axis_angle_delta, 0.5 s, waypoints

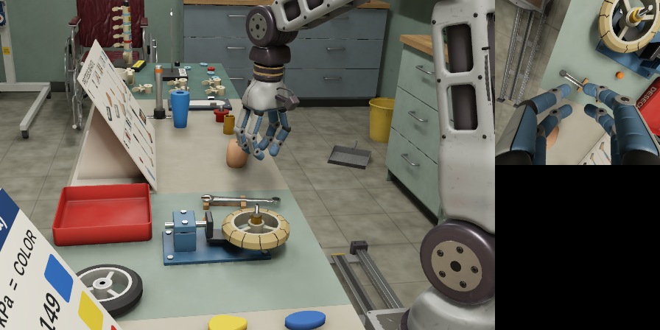R 574 -390 140, 3 -3 -100, 89 46 1, 17, tips 18 -17 146, 18 16 146, -18 18 146, -18 -17 146. Camera 805 630 551, -18 -90 -39, -98 18 4

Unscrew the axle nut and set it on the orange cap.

position: 1.0 5.5 1.7; rotation: -0.01 -0.15 -0.99 63.5; gripper: 2.2; thumb: 0.0 -0.2 0.1; index: 0.0 0.2 0.1; middle: 0.0 0.1 0.1; ring: 0.0 -0.3 0.1
